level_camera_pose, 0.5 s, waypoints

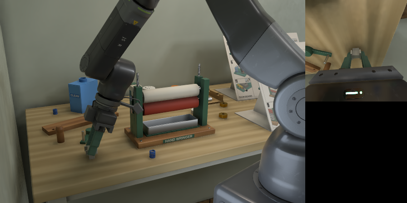R -170 380 740, -35 93 -12, 33 0 -95, 29. Base. Camera 1230, 0 32 95, 100 0 0
R457595435465593488533500405029 B500500500

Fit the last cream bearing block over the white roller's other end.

R461587436464593490527500404000
